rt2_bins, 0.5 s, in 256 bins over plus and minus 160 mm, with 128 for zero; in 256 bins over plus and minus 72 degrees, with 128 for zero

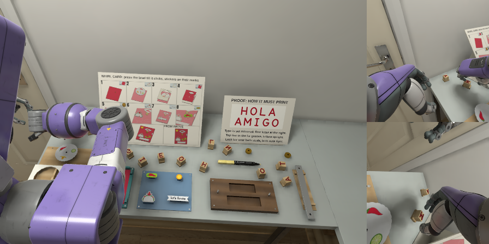R 552 62 74, 20 -51 -84, 93 36 0, 37, tips 15 21 124, 23 73 125, 6 73 125, -10 40 66. L 539 257 130, 6 -45 -89, -98 14 -14, 41, tips 15 -19 124, 24 -75 125, 6 -75 125, -10 -40 66. Base. Camera -134 -351 894, 67 -1 -74, 3 -100 5

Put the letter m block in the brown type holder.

0 130 129 123 128 128 128 158 128 128 128 128 128 128 128 128 128 128 128 128 128 128 128 128 128 128 147 128 128 128 128 128 128 128 128 128 128 128 128 128 128 128
